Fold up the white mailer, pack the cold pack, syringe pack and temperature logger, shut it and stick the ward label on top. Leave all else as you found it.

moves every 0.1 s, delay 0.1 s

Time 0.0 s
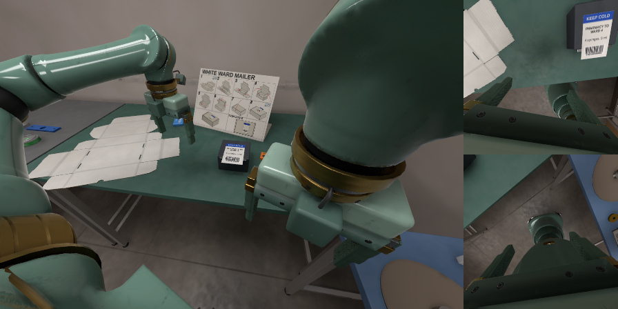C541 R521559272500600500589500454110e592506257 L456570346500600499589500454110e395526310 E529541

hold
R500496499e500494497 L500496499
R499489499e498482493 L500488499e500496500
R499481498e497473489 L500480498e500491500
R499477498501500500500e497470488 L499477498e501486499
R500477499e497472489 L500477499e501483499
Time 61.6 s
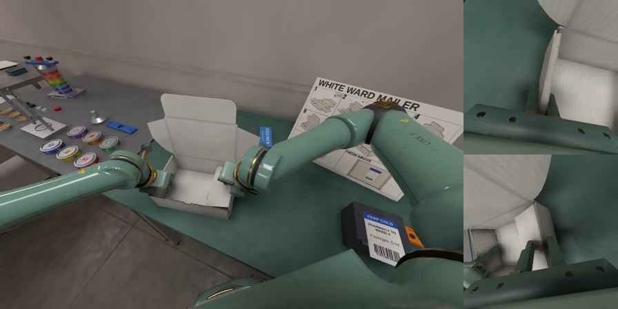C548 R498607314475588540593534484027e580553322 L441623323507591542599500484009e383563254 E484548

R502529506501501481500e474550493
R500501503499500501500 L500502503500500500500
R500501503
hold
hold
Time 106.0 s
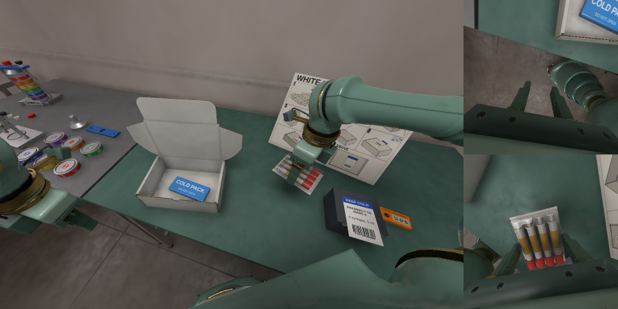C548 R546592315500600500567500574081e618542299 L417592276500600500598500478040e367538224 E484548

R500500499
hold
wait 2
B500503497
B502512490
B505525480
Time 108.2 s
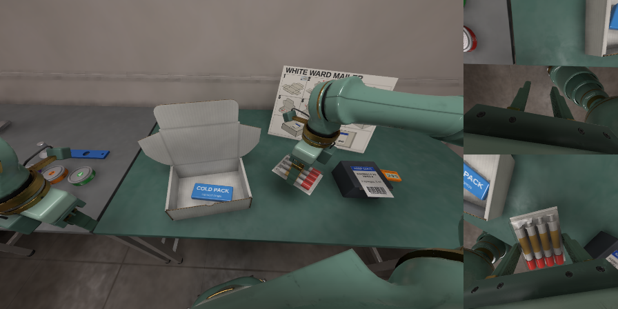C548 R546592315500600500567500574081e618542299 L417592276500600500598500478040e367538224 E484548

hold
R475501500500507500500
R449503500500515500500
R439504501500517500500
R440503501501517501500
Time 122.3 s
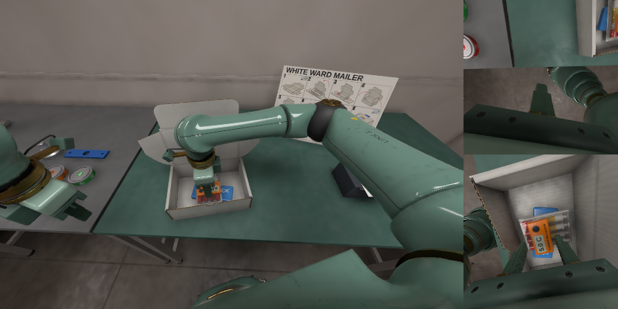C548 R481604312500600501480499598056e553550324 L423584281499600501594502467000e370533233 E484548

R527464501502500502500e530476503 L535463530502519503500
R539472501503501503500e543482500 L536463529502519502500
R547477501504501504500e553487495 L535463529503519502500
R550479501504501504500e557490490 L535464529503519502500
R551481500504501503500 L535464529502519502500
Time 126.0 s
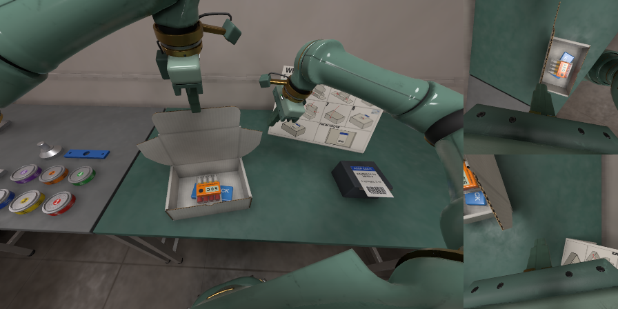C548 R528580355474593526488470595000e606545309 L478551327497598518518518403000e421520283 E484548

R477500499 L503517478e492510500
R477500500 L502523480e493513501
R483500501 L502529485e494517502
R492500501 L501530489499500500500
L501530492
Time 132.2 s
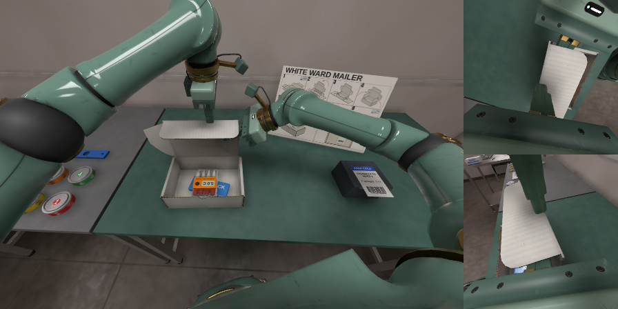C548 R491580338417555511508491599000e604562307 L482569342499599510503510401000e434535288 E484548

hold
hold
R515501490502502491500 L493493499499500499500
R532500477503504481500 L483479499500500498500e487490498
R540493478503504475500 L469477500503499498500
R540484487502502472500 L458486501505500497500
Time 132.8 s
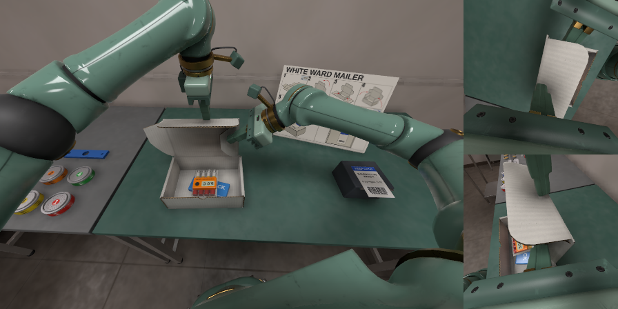C548 R498580333425565515509488599000e608557305 L479564341501599510504510401000e431533287 E484548

R529471496498500470500 L449495505506500496500
R514460501495498471500 L445500507506500495500
R495459505495497473500 L446503507506500495500e462522485
R478465507496498475500 L450508507505499496500e470526485
R462475510497499477500 L458520509505499495500
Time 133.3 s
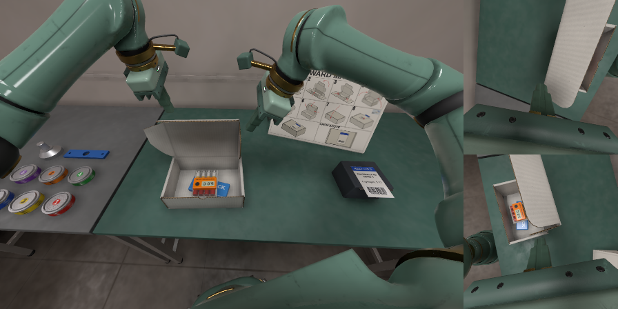C548 R509564332466593513501487599000e596535315 L452562343508597522505522402000e409540280 E484548

R452483513497499479500 L464531512505499494500
R446493514498500484500 L469539513505500494500
R445502514500500490500 L473540512505500494500
R445509514 L485526507503499496500
R449513513 L496509502
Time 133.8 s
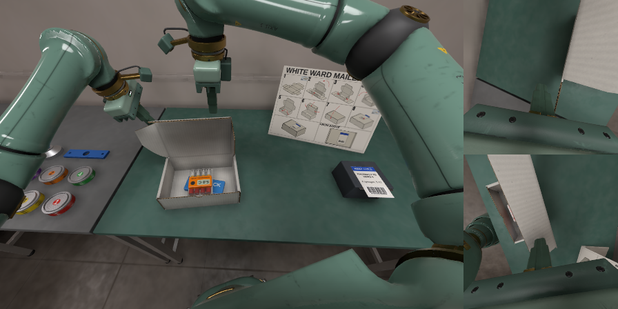C548 R480558338500600508495492600000e548518321 L432580348519593531509530405000e400561271 E484548

R469510508
R489504503
hold
hold
hold
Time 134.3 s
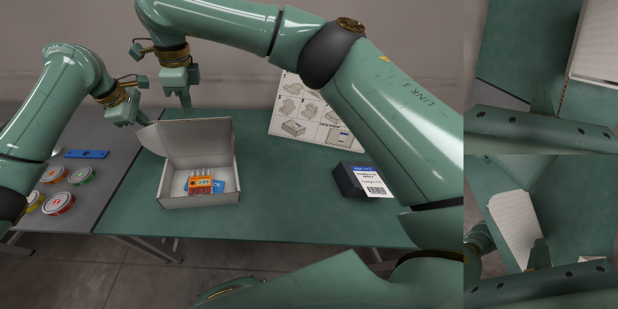C548 R468562341500600509495491600000e538520319 L431581349519593532510530405000e400562271 E484548

hold
L501499500
L502499500
hold
hold
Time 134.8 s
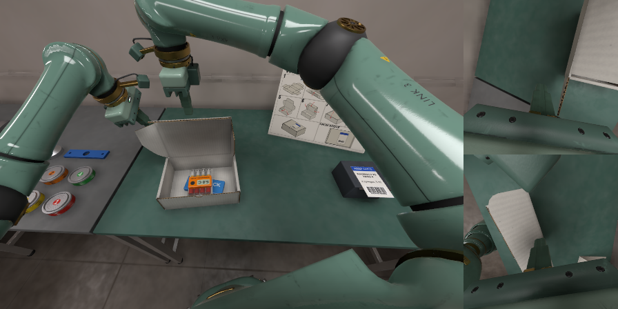C548 R468562341499600509495491599000e539520319 L432581349519593532510530405000e400561271 E484548

hold
R492508501500496499500 L496500491500498500500
R484517502500492499500 L492500484500495500500
R487517500500494500500 L489500481500494500500
R496513499 L491500481500495499500
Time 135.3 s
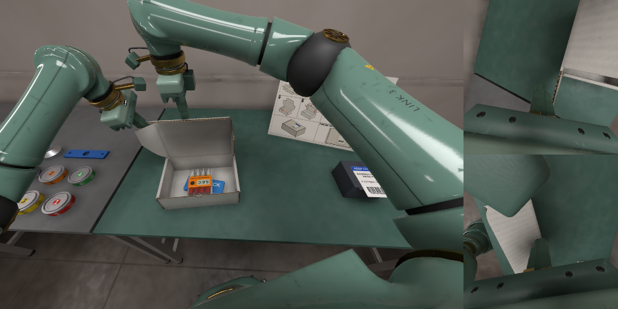C548 R464566342499600509488491599000e535523319 L430581345517593533515531406000e397562268 E484548

R500512500 L496500477499498495500
R501510502 L501501473498500491500
R501509501 L506501474498501487500e487513480
L511501477497502483500
R501509502 L518500481497502481500
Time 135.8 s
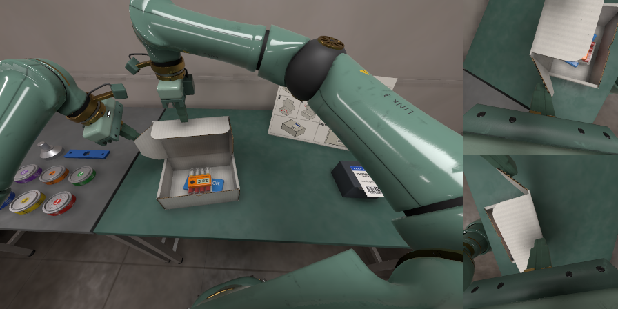C548 R463568342498600509488491599000e534526320 L430581332530590532522527406000e389566259 E484548

L523500484498502481500
L527500490498503481500
L529500497498503481500
L528500504499503481500
L525500510499503481500
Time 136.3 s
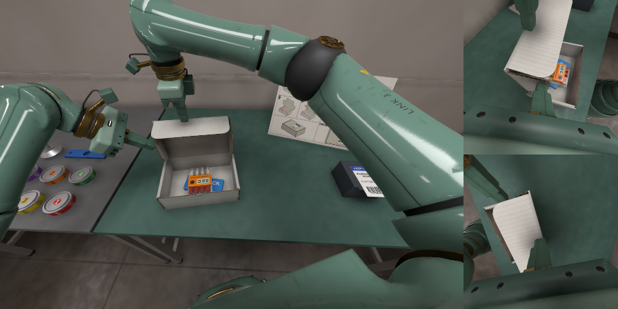C548 R463568342498600509488491599000e534526320 L444581327561574529526516405000e389576253 E484548

L521500514499503482500e521519507
L518500516499503484500
L514500517500502490500
L510500516
L507500514
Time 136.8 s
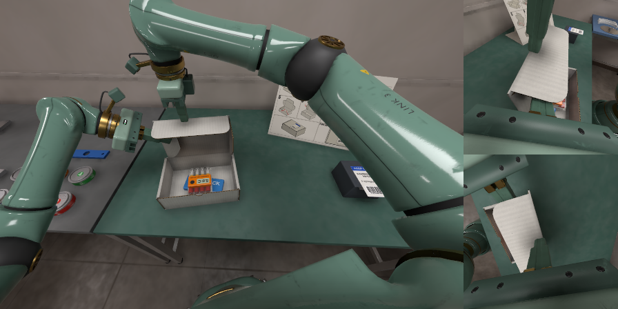C548 R463568342498600509488491599000e534526319 L453581334580555525525509403000e399583257 E484548

L503500511
hold
L501500503
hold
hold
L495500489500499502500
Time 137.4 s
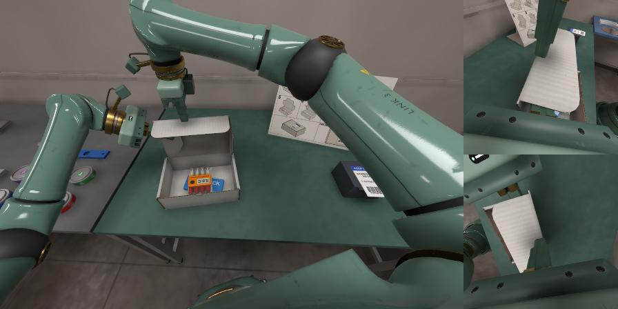C548 R463568342498600510488490599000e534526320 L454581337580555526525509404000e401582260 E484548

L489500477500499505500
L481501475500498513500
L474501481500497521500
L466501489501497523500
R501508501 L463505493500498520500
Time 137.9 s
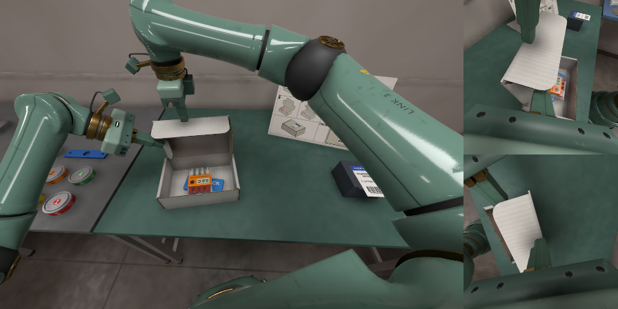C548 R463568342498600509488491599000e534526320 L447581328568568528526514404000e392579253 E484548

R501500501 L475523486495502514500e490496490
R503491502499500499500 L492543478491505508500
R512480507495500499500 L507552477492505504500
R521474511492500499500 L515548481494504502500
R516482508494500500500 L512529489
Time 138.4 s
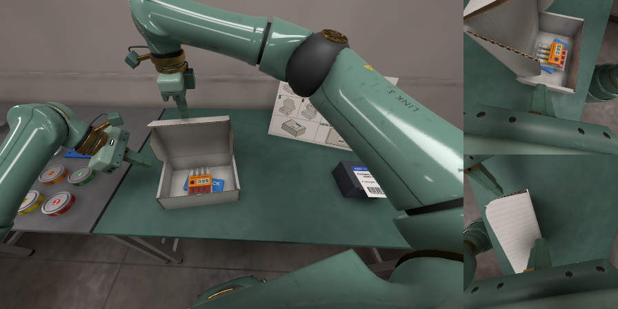C548 R466564343500600506488494599000e535523318 L438597318552584519519510402000e388579246 E484548

R506494503 L505510497
hold
hold
R500502484496499499540 L498505499500498500500
R499504472492497499540 L497511498500497500500
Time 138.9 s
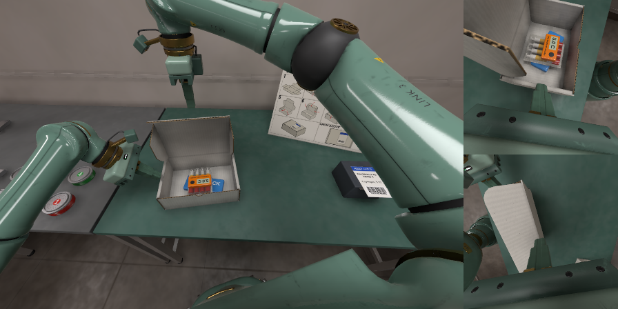C548 R469559345500600500488500599000e536521318 L441604316552584515517508402000e389583245 E484548

R499508480494498499540 L497513498
R500514491498499499522 L499512499500499500500
R502520489497500500500 L500507501
R502524483495500500500
R502526481493500499500
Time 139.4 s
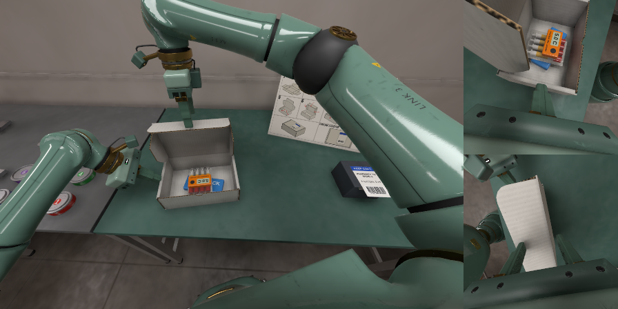C548 R470567335501600491485509598062e538525321 L440608316552584517520508402000e389585242 E484548

R502528482492500499500
R502531485492500499500e502525504
R502532487493500499500
R502526487502500499500
R503519485512500500500
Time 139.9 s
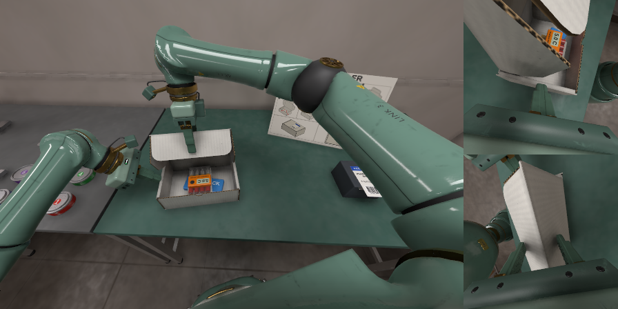C548 R471581326503598478485522596063e540535322 L440608315552584517520508402000e389585242 E484548

R502516485516500502500
R502517487516500502500
R502518488516500502500
R502518489516500502500
R502519491516500502500
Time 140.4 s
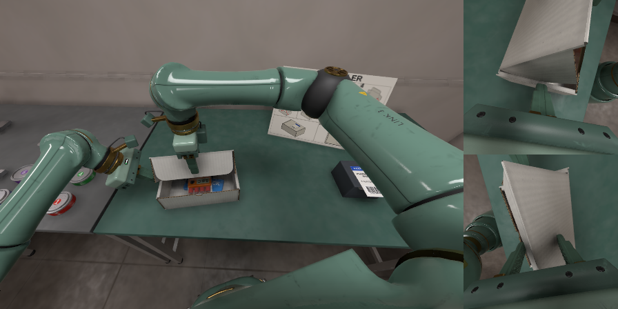C548 R472590319499600506485494599063e545538324 L440608316552584517520508402000e389585242 E484548

R501520492516500501500
R501520494516500501500
R501519495515500502500
R500512498509500501500
R500505500
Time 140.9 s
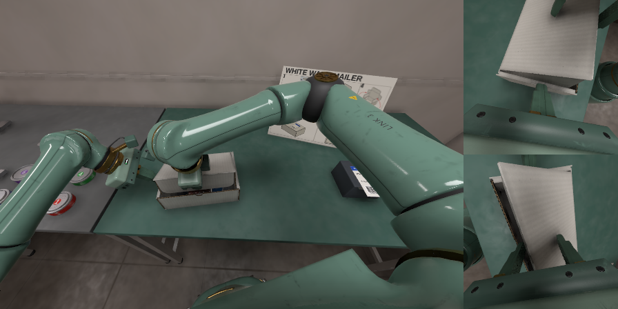C548 R473600314494593537486463592063e543540323 L440608316552584517520508402000e389585242 E484548

R500501501
hold
R500500500498500500505
R500501498491500499500
R500501496485500498500
R501502496482500498500
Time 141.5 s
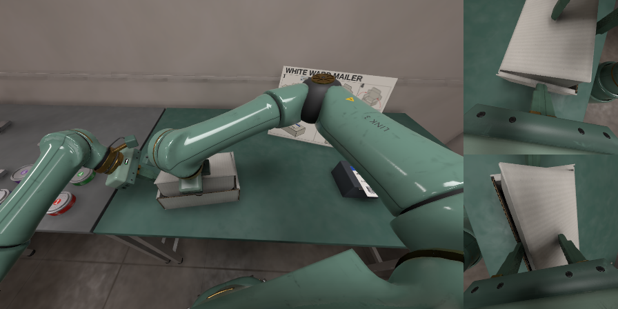C548 R473601313495595532486468594069e543541323 L440608316552584517520508402000e389585242 E484548

R500503495481500498500e507512501
R500504496481500498500
R500504497481500498500
R501505497482500498500
R501507498484500498500
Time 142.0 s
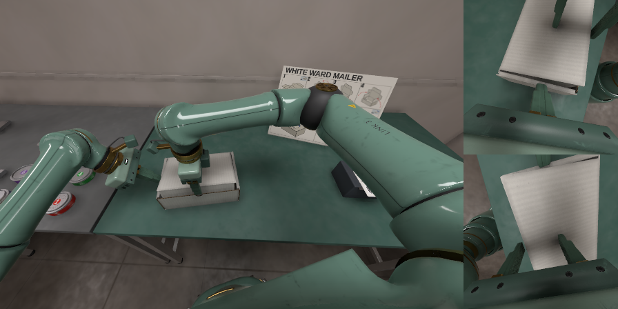C548 R473602311500600501485499599068e546545323 L440608315552584517520508402000e389585242 E484548

R500510498488500498500
R500511499493500499500
R500507499
hold
hold
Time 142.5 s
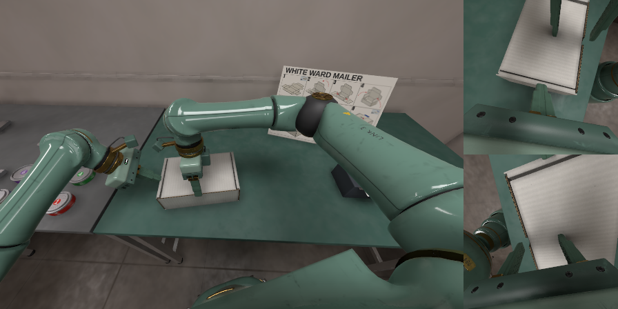C548 R473605310502599484485516598068e545550323 L440608315552584517520508402000e389585242 E484548

R500481500 L500485500e498493506
R500463500 L500467500e493483511
R500470499 L500471500e494484509
R501489498 L500489499500500501500
hold
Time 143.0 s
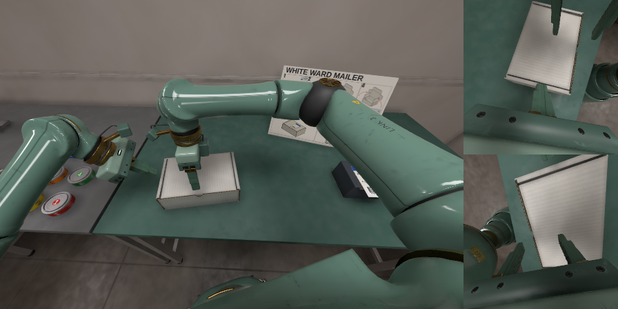C548 R474595310502599484485517597068e545542323 L440599315551584517520508402000e387580245 E484548

L500500500
hold
hold
B499501497
B497504489
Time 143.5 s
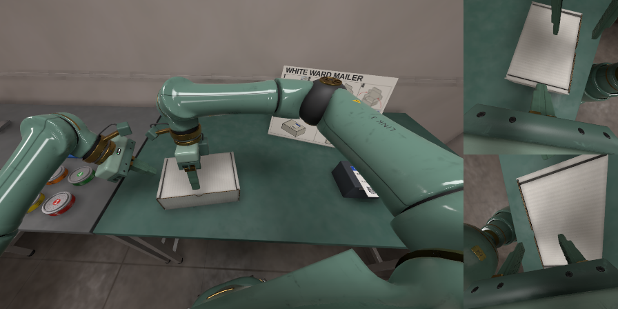C548 R474595310503599483485517597068e545542323 L440599315551585517520508402000e387580245 E484548

B494508477
B492512465
B489515454
B486518444
B485521436
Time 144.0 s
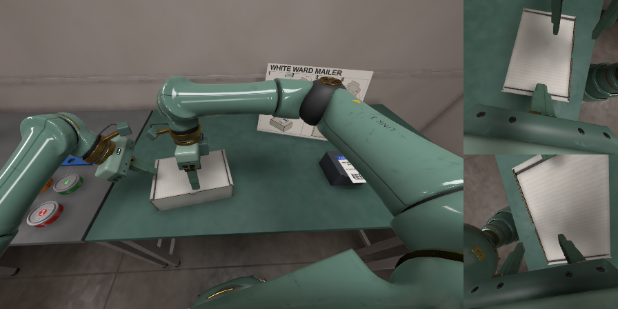C548 R474595310503599483485517597068e547542321 L440599315551585517520507402000e388580246 E484548

B484524430
B482525426
B481526424
B482526424
B483525426
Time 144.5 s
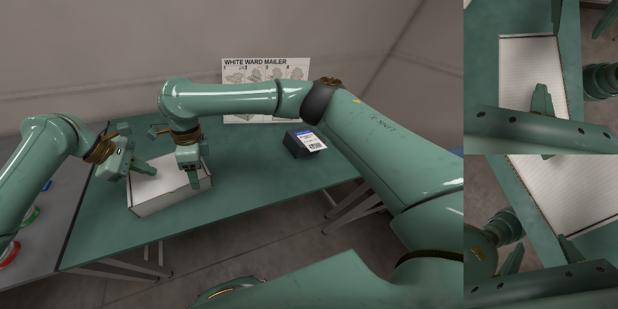C548 R474595310503599483485517597068e545542323 L440599315551585517520507402000e387580245 E484548

B484523430
B485521437
B486519445
B488515454
B491511465
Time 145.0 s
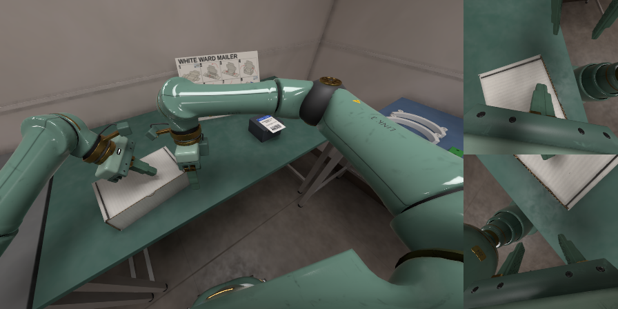C548 R474595310503599483485517597068e547542322 L440599315551585517520508402000e387580246 E484548

B495508477
B498504489
hold
hold
hold
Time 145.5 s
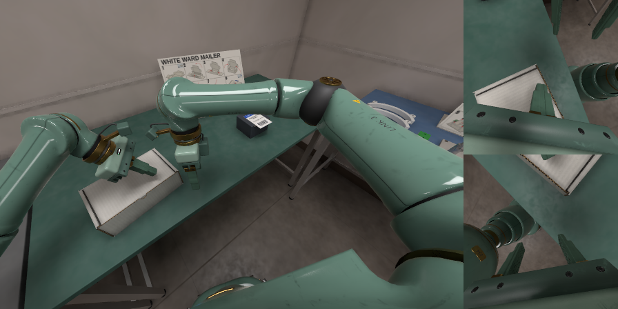C548 R474595310503599483485517597068e546542323 L440599315551585517520508402000e388580245 E484548

R517501516507497503468 L480496507495491503500
R534502534514493506500 L459493514491482506500
R541502540516492507500 L453491516490479507500
R541502539516492506500 L453492515489479508500
R540502539517492506500 L451491515489479508500
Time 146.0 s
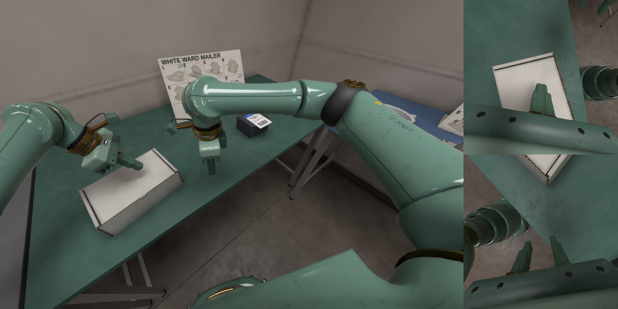C548 R485596322495600499477500597036e560544324 L426596320541589517540499408000e383572246 E484548

R539502540517492507500 L452491515490479508500
R539501540517492507500 L453491515490479508500
R540501539517492506500 L456491514490481507500
R539501538516492506500 L473494508494488505500
R539500538516492507500 L491498502
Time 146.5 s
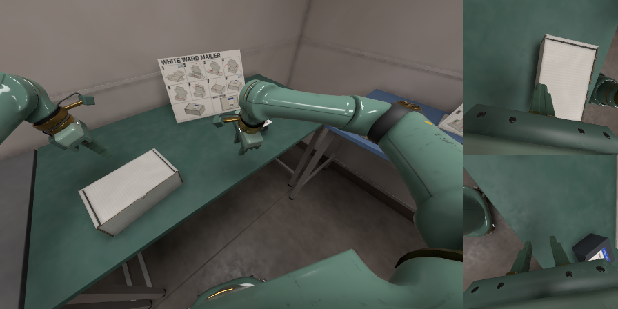C548 R506596345480594528465466587036e589553318 L400592327524597510572489432000e382558253 E484548

R539499538517492507500
R539499539517492507500
R538500539517492507500
R538500538517492507500
R538499537517492508500
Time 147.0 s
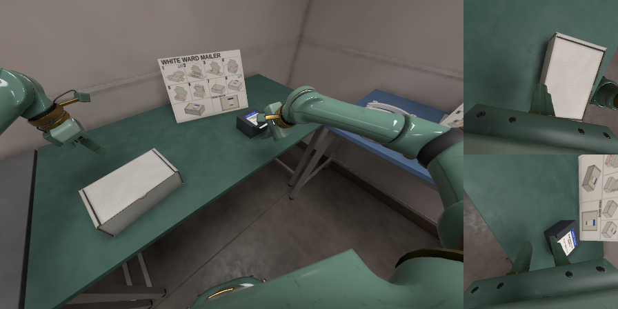C548 R526597367462578550459437566036e611557303 L397592328521597509575490435000e382557254 E484548

R536498535516493508500
R523498522510496505500
R508499508
hold
hold
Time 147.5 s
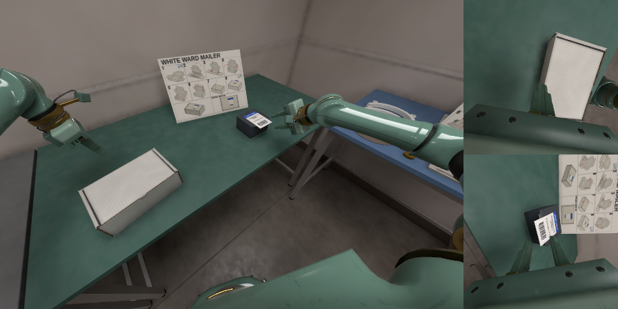C548 R541596381449562560460421547036e619556295 L397592328521597509575490435000e382557254 E484548

R497515511509500507500
R495528521516499513500
R493525521514499511500
R491514518508500506500
R489506516504500503500
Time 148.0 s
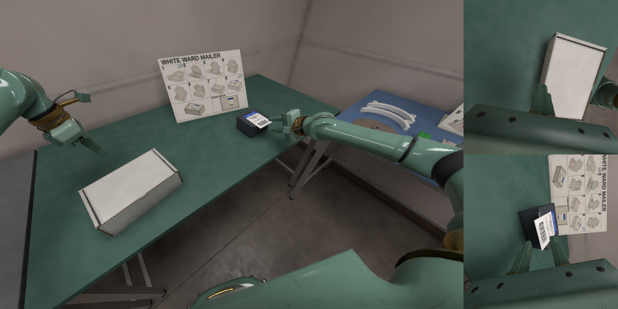C548 R538605388442544568471410534036e616564295 L397592328521597509575490434000e382557253 E484548

R489502515
R493501509
R498500503
hold
hold
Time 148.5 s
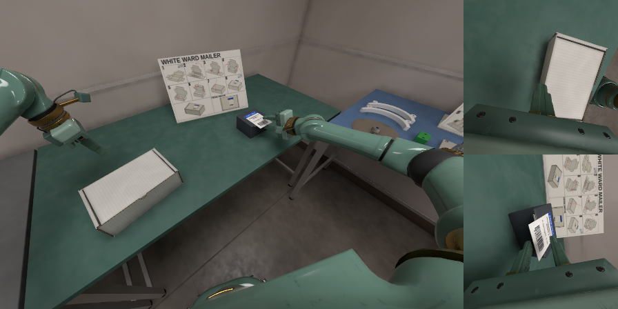C548 R534607394441540569473409530036e610567299 L397592328521597509575490435000e382557254 E484548

hold
hold
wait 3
R501500500500500500464
hold
hold
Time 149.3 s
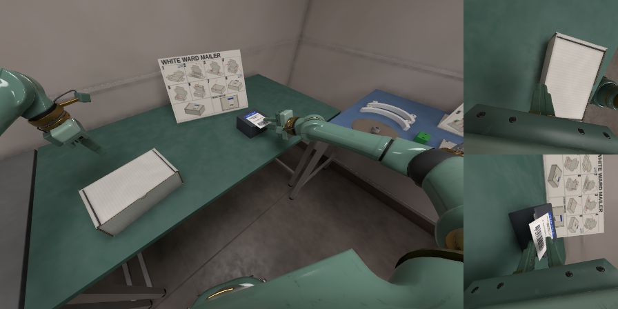C548 R534607394441540570474409531006e610566300 L397592328521597509575490434000e382557254 E484548

R501504498
R501496497
R502481496
R502465492
R498457489
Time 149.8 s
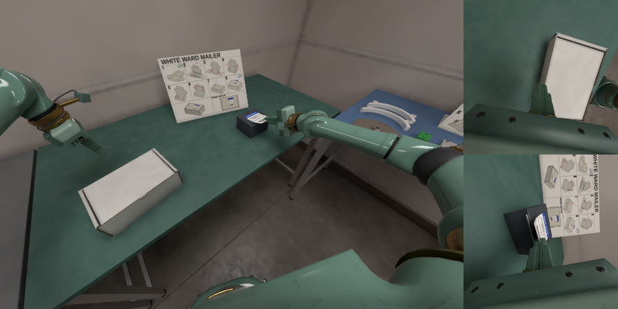C548 R535598393441540570474408530000e613563299 L397592328521597509575490434000e382557254 E484548

R488464484
R474477478499499500500
R463488472500498500500
R456495468500498500500
R453498467500498500500
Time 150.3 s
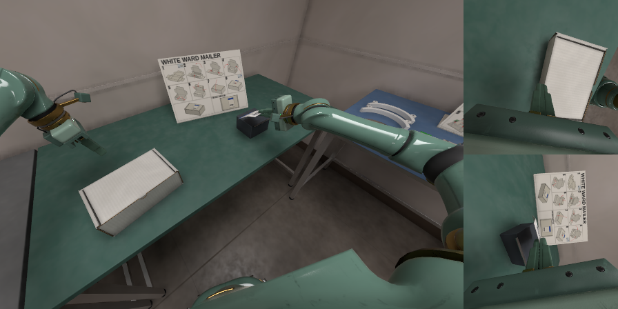C548 R523587382440541569473409530000e614563298 L397592328521597509575490434000e382557254 E484548

R452499467500498500500
R452500467500498500500
R453499467500498500500
R453500466500498500500
R453500466500498500500
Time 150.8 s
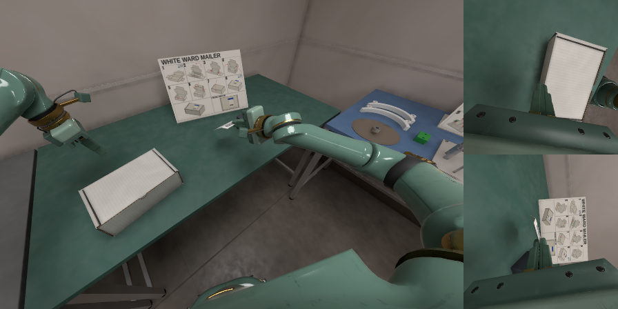C548 R497586363438541567472409530000e602575302 L397592328521597509575490434000e382557254 E484548

R453499467500498500500
R453499467500498500500
R453499466501498500500
R453499466501498500500
R453500467500498500500
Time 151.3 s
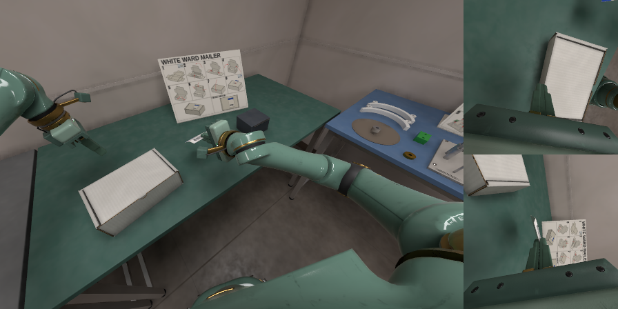C548 R472586344435540565471409528000e579587306 L397592328521597509575490434000e382557254 E484548

R453500467500498500500
R453499466500498500500
R453499466500498500500
R453500467500498500500
R453499467
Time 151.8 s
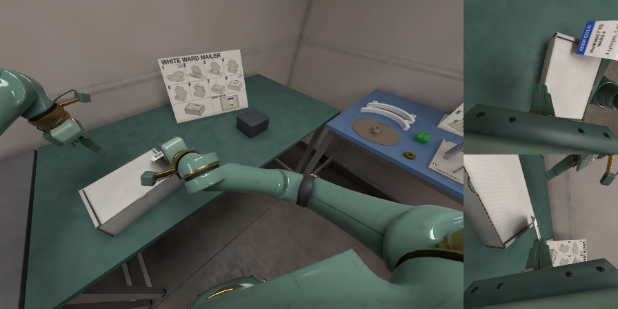C548 R446586325433541562470409527000e551594302 L397592328521597509575490434000e382557254 E484548

R454499466500498501500
R454499466
R465499474500498500500
R484499487
R497500497
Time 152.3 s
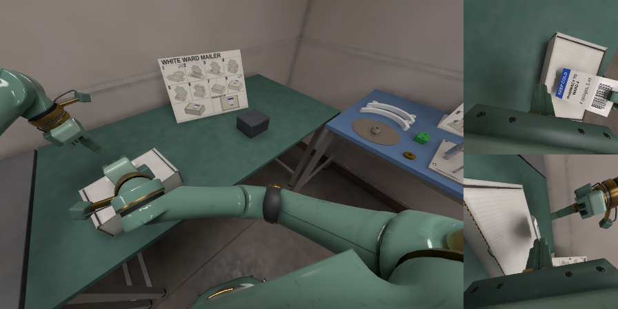C548 R424585308431541560469409527000e527594292 L397592328521597510575490434000e382557254 E484548

hold
hold
hold
R499511505500498500500 L510508494500501500500e500509496
R499523508500497500500 L520517489500502500500e500516493
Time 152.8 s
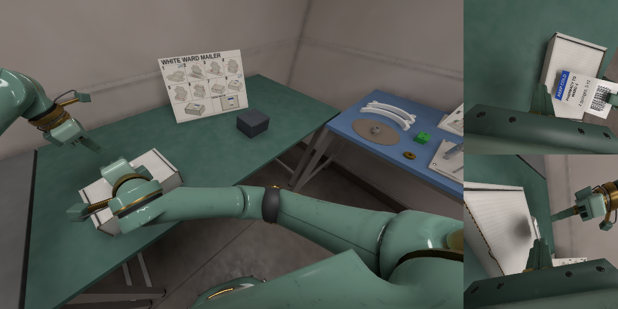C548 R424586308431541560469409526000e527594292 L398592328521597510575490434000e382557254 E484548

R504527503500497500500 L522521486
R509526495 L519522484
R509524491 L515520486
R507521493 L510517490
R504513497 L505516495
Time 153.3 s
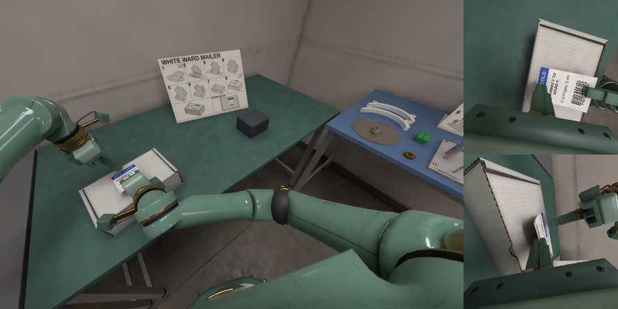C548 R426600308429541558468409525000e534597293 L408603321521597509574490433000e381566248 E484548

L502514498
L501508499
L501506499499501500500
hold
hold
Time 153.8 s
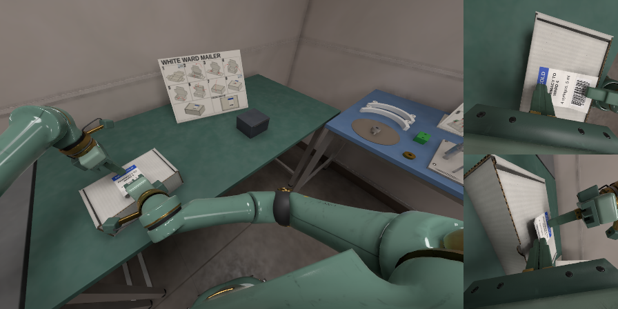C548 R427602308429540558468409525000e535598292 L408607320521597509573490433000e381568247 E484548

R501499499500500500516 L501505500
R504499497 L501504500
R511497490e507504498
R518495488e512506498
R522497506e520502506
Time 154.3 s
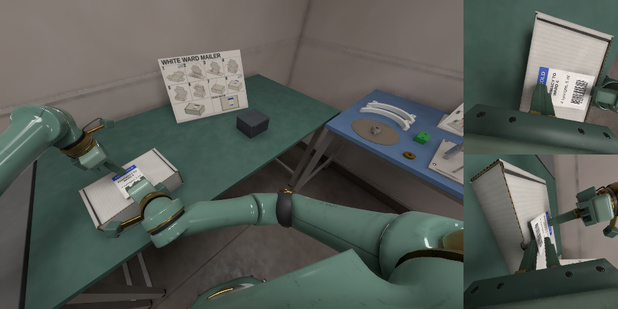C548 R430601305429540557468408525016e537599292 L408607320521597509573490433000e381568247 E484548

R522500527e525495516
R518502532e524491517
R514503526e519492513 L502504500
R508507514e512497506 L502504499
R503510505e505501501 L504504497
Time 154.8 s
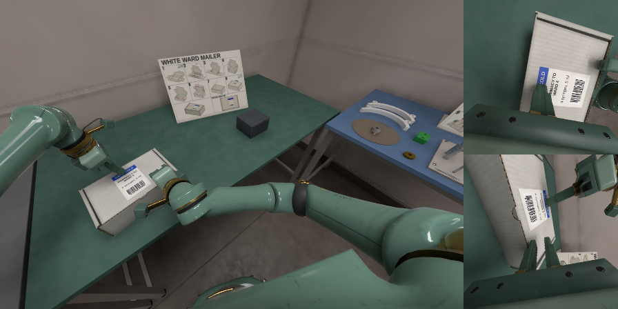C548 R440602317429540558468409525016e548597298 L408607320521597509573490433000e381568247 E484548

R501508501 L510504492
R501507501499501499500 L516505487
L519505483
L521506481
L522506482
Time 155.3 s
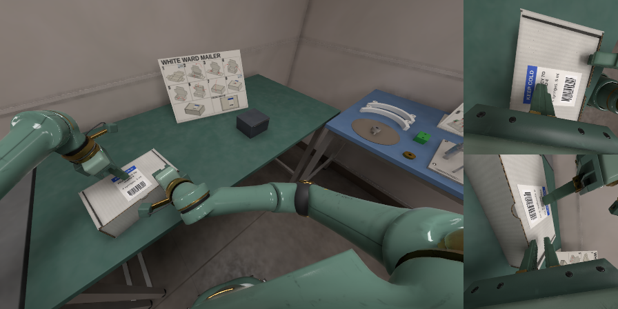C548 R440603317428539558470408525015e550597298 L414607315520598510574492433000e380568244 E484548

L522506481498500498500
L522506480
L521506481
L519506483e501507495
R499506502 L517505485
